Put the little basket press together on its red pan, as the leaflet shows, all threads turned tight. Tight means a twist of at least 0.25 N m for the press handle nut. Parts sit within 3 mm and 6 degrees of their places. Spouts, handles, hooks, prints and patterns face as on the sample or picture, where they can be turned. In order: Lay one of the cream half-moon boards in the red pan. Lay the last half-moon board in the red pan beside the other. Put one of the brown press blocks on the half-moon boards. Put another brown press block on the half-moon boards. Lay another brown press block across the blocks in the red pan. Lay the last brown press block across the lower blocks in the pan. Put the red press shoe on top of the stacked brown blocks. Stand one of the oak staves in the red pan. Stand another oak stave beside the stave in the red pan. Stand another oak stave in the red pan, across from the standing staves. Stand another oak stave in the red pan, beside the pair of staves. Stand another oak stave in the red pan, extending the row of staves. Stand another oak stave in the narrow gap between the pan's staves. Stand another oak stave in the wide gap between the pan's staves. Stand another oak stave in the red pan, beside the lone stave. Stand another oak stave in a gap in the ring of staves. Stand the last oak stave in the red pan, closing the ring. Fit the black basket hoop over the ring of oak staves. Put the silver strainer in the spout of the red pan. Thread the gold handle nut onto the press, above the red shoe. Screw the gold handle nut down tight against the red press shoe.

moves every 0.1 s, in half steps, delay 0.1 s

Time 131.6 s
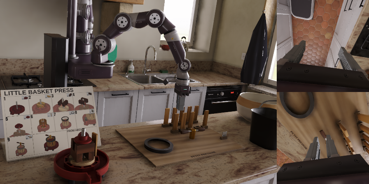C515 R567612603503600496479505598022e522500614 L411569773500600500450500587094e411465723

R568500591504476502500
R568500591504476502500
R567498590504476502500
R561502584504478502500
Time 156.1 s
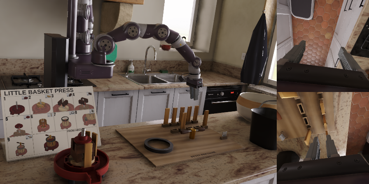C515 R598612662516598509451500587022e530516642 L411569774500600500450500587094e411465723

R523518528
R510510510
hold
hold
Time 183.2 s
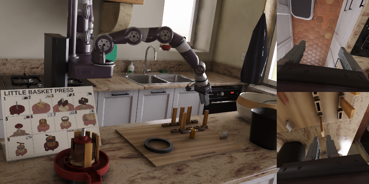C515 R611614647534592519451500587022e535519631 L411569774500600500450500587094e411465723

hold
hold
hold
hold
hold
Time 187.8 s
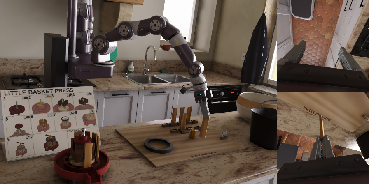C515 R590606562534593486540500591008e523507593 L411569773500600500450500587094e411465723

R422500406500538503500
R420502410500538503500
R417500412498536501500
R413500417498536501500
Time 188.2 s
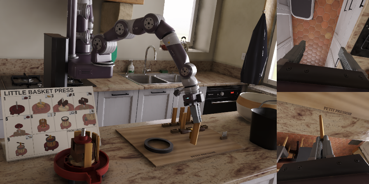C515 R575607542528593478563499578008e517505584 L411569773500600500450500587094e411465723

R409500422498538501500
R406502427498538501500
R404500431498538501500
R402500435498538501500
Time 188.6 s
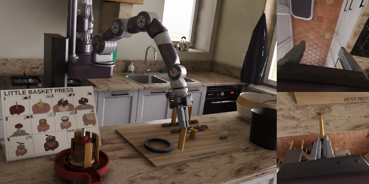C515 R557607526521593471581500559008e509504576 L411569773500600500450500587094e411465723

R400500439498538501500
R397500443498538501500e461492466
R395500450498538501500
R392502457498538501500
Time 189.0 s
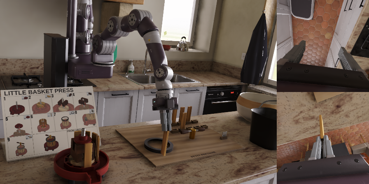C515 R536608513513593466594500535008e500502570 L411569773500600500450500587094e411465723

R391502462498538501500
R392500467498536501500
R393500471498536501500
R392500474498538501500
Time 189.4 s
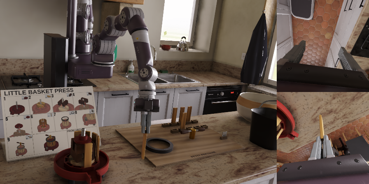C515 R514609504503593463600500509008e491501565 L411569773500600500450500587094e411465723

R390500478498538501500
R392498480497538502500
R392500484496536501500
R393500486496536501500
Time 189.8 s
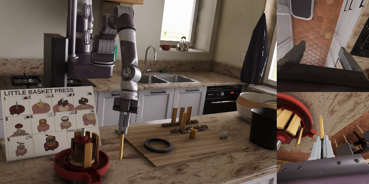C515 R492609499493592463599500483008e481501561 L411569773500600500450500587094e411465723

R410506488497530502500
R441516493497520502500
R472518498498510501500
R492508499498504501500
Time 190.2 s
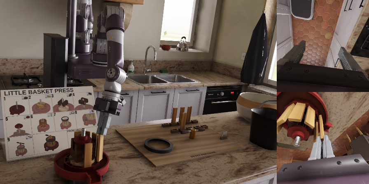C515 R473611496485592463593500463008e473503559 L410569773500600500450500587094e411465723

R498500501
hold
hold
R499498506
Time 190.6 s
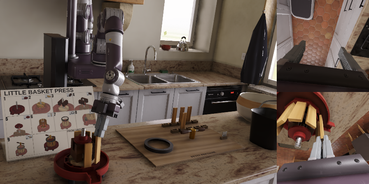C515 R472612496484591462592500461008e472504559 L411569773500600500450500587094e411465723

R496500508
R491502509
R491502509
R494502509500502500500
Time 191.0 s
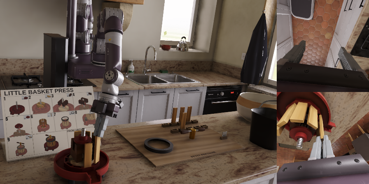C515 R471613497484591462592500461008e472504559 L411569773500600500450500587094e411465723

R496506508
R498508504
R500510503
R500508503
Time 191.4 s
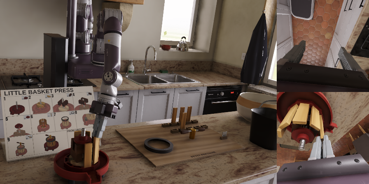C515 R470614497484591463592500460008e471505559 L411569773500600500450500587094e411465723

R500508503
R501508504
R502510503
R502510503e503506490
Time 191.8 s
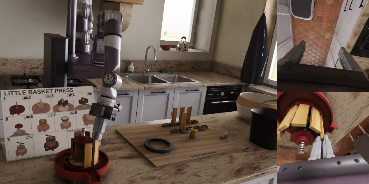C515 R470617497484591463592500460008e471507559 L411569773500600500450500587094e411465723

R500508503
R500508503
R500506503
hold
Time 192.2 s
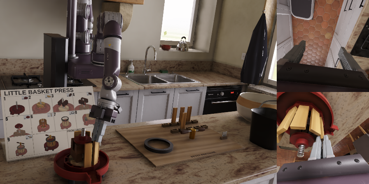C515 R470619497484591463592500460008e472508558 L411569773500600500450500587094e411465723

R501500502
hold
hold
R501500502500500500510
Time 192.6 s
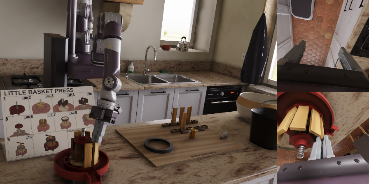C515 R470619498484591462592500460008e472509557 L411569773500600500450500587094e411465723

R501500502500500500508
hold
hold
R502488506
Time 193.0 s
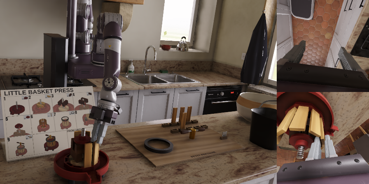C515 R470620497484591463592500460016e472509557 L411569773500600500450500587094e411465723

R503470515
R514460529501496502500
R528462549505486504500
R541472567509478509500
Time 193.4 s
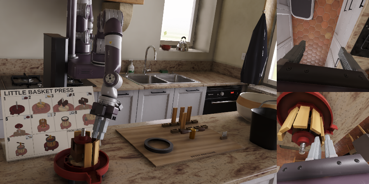C515 R471615500484591462592500461016e472505560 L411569773500600500450500587094e411465723

R552486579510470510500
R558498587513466511506
R559500588513464511500
R558500587513462511500
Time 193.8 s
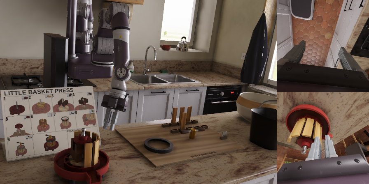C515 R481611514485593465598508480022e478498568 L411569773500600500450500587094e411465723

R558500587513462511500
R556502588513464511500
R556502588513464508500
R558500587513462508500
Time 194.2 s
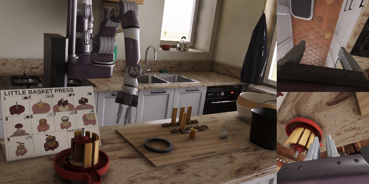C515 R493611532486594469598517507022e487494576 L411569773500600500450500587094e411465723

R558500587513462508500
R558502587511462509500
R556502585512464506500
R558500584512464506500
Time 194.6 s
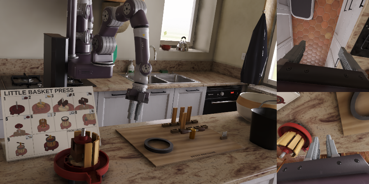C515 R505612549488596473592521534022e495492584 L411569773500600500450500587094e411465723

R559500586512462506500
R558500587512462506500
R556500585511462505500
R556502585511462505500
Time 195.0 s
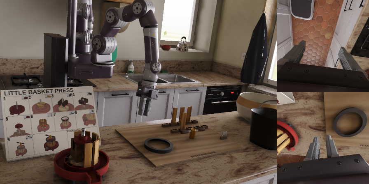C515 R518611566490597477578522558022e505490593 L411569773500600500450500587094e411465723

R556502585511462505500
R558500584511460505500
R558500584511460505500
R558500584512462503500
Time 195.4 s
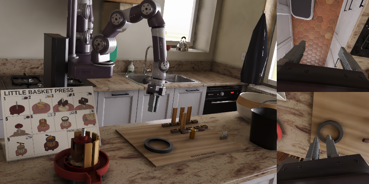C515 R530612583492598481559520578022e513489603 L411569773500600500450500587094e411465723

R556502585511462502500
R556500585510462503500
R558500584510460503500
R558500584511460502500
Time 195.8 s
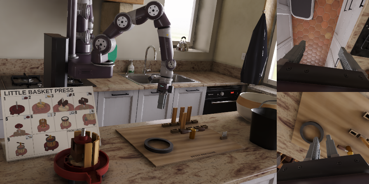C515 R542612601494599485535516592022e519490614 L411569773500600500450500587094e411465723

R558500584510460500500
R558500584510462500500
R558500584510462500500
R558500584510462500500
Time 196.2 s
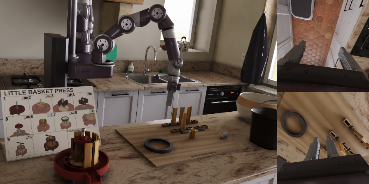C515 R554612618496599490507511599022e523493624 L411569774500600500450500587094e411465723

R558498584509460499500
R556500585509460499500
R558500584509460499500
R557500582508462497500
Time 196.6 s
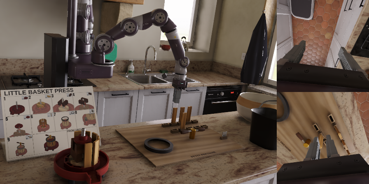C515 R566612635498600494480505598022e526498634 L411569774500600500450500587094e411465723

R557498582508462497500
R547504572508466497500
R532516548506476498500
R518520524503488498500
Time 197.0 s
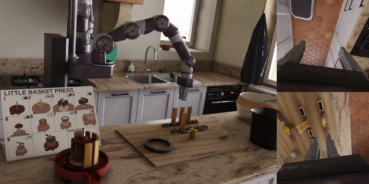C515 R577612652499600498455501589022e529506641 L411569774500600500451500587094e411465723

R507512510
R501502502502498499500
hold
hold
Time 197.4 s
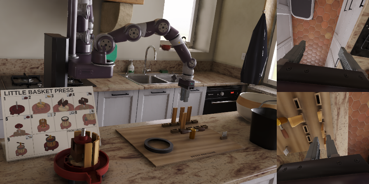C515 R580615655500600499450500587022e530510643 L411569774500600500450500587094e410465723

R497516500
R497534500500502500500
R497546500
R497544500
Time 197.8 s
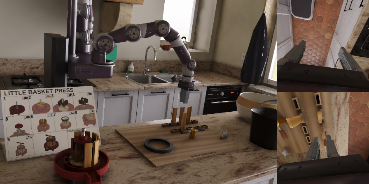C515 R580618655500600500450500587022e531512643 L411569774500600500450500587094e410465723

R497538500
R497528500
R497514500
hold
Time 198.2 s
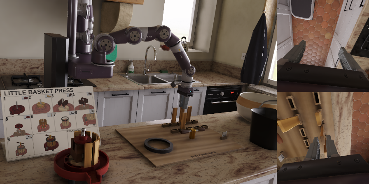C515 R580626655500600500451500587022e533519644 L411569774500600500450500587094e411465723

hold
R499498498500500500478
hold
hold
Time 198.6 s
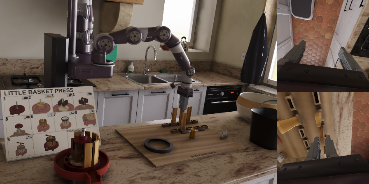C515 R580627655500600500451500587008e533519644 L411569774500600500450500587094e411465723

hold
R499494498
R497478500
R497456500
R497432500
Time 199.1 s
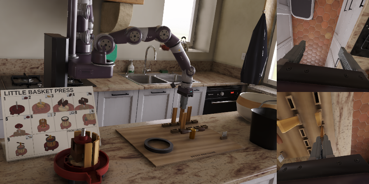C515 R580626655500600500451500587008e533518644 L411569774500600500450500587094e410465723

R496414498
R498396497
R496386495
R491384487501506502500
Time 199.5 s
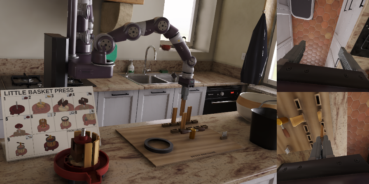C515 R580609655501600500451500587008e528505643 L411569774500600500450500587094e411465723

R483390473500512500500
R469412446500522500500
R454436422500530503500
R446468408500538503500
